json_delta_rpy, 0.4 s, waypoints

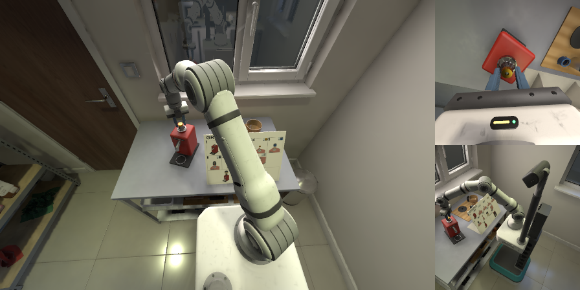R 602 319 1041, 0 -1 -100, 34 -94 0, 32. Base. Camera -1 146 1600, 62 -3 -78, -5 -100 0

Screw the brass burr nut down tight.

{"arm": {"position": {"x": -0.1, "y": 0.7, "z": 0.5}, "rotation": {"roll": 0.4, "pitch": 0.4, "yaw": 51.5}}}
